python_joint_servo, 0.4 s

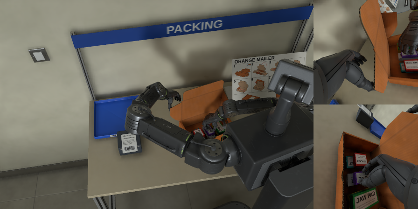R joints 44 31 -78 108 36 -61 27, 416 -7 68, -7 -8 -99, 65 76 -11, 18, tips 13 24 105, 17 54 105, 4 55 106, -10 55 102, -23 57 92. L joints 92 40 -117 82 129 -36 -35, 562 136 179, -17 -12 -98, -57 82 0, 69, tips 13 2 104, 18 -81 105, 3 -80 105, -10 -81 102, -23 -81 89. Torso joints 833. Base. Camera -333 519 1327, 62 -20 -76, -36 -93 -5
right.servo_j([0.766, 0.548, -1.357, 1.891, 0.624, -1.066, 0.470])
right.gripper.move(0.018)
right.move_thumb(0.013, 0.024, 0.105)
right.move_index(0.017, 0.054, 0.105)
right.move_middle(0.004, 0.055, 0.106)
right.move_ring(-0.010, 0.055, 0.102)
right.move_little(-0.023, 0.057, 0.092)
left.servo_j([1.608, 0.706, -2.037, 1.423, 2.260, -0.622, -0.603])
left.gripper.move(0.069)
left.move_thumb(0.013, 0.002, 0.104)
left.move_index(0.018, -0.081, 0.105)
left.move_middle(0.003, -0.080, 0.105)
left.move_ring(-0.010, -0.081, 0.102)
left.move_little(-0.023, -0.081, 0.089)
torso.move(0.833)
base.move(0.000, 0.000, 0.000)

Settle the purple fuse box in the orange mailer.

right.servo_j([0.744, 0.540, -1.365, 1.852, 0.604, -1.029, 0.460])
right.move_thumb(0.013, 0.023, 0.105)
right.move_middle(0.004, 0.055, 0.105)
right.move_little(-0.023, 0.058, 0.092)
left.servo_j([1.605, 0.703, -2.034, 1.416, 2.262, -0.626, -0.607])
left.move_little(-0.024, -0.081, 0.089)
base.move(0.000, 0.000, 0.001)
